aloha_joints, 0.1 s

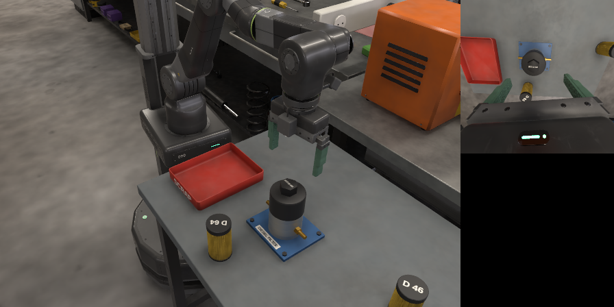R joints -7 44 41 0 96 82, 689 13 1067, -1 0 -100, 97 25 -1, 110. Torso joints 382. Base. Camera 1216 -396 1592, -71 35 -62, 46 89 -2
[-0.123, 0.766, 0.710, 0.004, 1.671, 1.438, 1.00, 0.382, 0.000, 0.000, 0.000]

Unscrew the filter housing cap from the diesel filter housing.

[-0.119, 0.748, 0.778, 0.002, 1.612, 1.879, 1.00, 0.382, 0.000, 0.000, 0.000]
